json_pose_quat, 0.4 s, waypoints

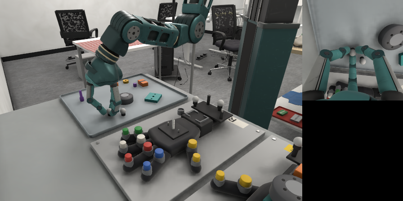R 407 338 25, 0 0 -100, -93 -37 0, 15, tips 0 -16 153, 14 8 153, -13 8 153. Base. Camera 211 845 332, 12 -88 -47, -99 -12 -3
{"arm": {"position": [0.407, 0.338, 0.025], "rotation": [0.000, 0.828, -0.560, 0.002], "gripper": 0.015, "thumb": [0.000, -0.016, 0.153], "index": [0.014, 0.008, 0.153], "middle": [-0.013, 0.008, 0.153]}, "base": [0.000, 0.000, 0.000]}

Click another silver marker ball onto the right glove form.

{"arm": {"position": [0.404, 0.340, 0.033], "rotation": [0.001, 0.830, -0.558, 0.002], "gripper": 0.000, "thumb": [0.000, -0.007, 0.148], "index": [0.002, 0.001, 0.146], "middle": [-0.002, 0.001, 0.146]}}
